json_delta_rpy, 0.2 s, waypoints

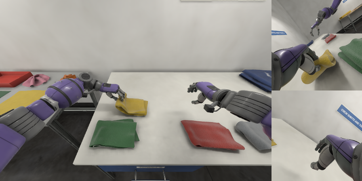R 521 -292 963, 42 1 -91, 91 0 42, 46, tips 14 17 124, 21 77 126, 4 78 126, -13 78 121. L 579 99 878, 1 -42 -91, 0 91 -42, 7, tips 16 -40 122, 23 -61 125, 6 -61 125, -10 -43 56. Base. Head 0 40. Camera 182 0 1288, 76 0 -65, 0 -100 0

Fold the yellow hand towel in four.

{"right": {"position": {"x": 0.1, "y": 0.1, "z": -0.3}, "thumb": {"thumb_x": 0.2, "thumb_y": 0.6, "thumb_z": 0.0}, "index": {"index_x": 0.0, "index_y": -0.5, "index_z": 0.0}, "middle": {"middle_x": 0.1, "middle_y": -0.8, "middle_z": -0.1}, "ring": {"ring_x": 0.0, "ring_y": -0.7, "ring_z": 0.0}}, "left": {"position": {"x": 0.0, "y": 37.5, "z": -21.2}, "rotation": {"roll": -0.4, "pitch": 0.1, "yaw": 0.0}, "grip": 0.00, "thumb": {"thumb_x": 2.1, "thumb_y": -15.8, "thumb_z": -6.0}, "index": {"index_x": -1.5, "index_y": 11.1, "index_z": -4.0}, "middle": {"middle_x": -0.7, "middle_y": 9.7, "middle_z": -4.8}, "ring": {"ring_x": 0.1, "ring_y": 1.6, "ring_z": 1.5}}, "base": {"forward": 0.2, "left": 0.0, "turn_left": 0.0}, "head": {"pan": 0.3, "tilt": 0.0}}
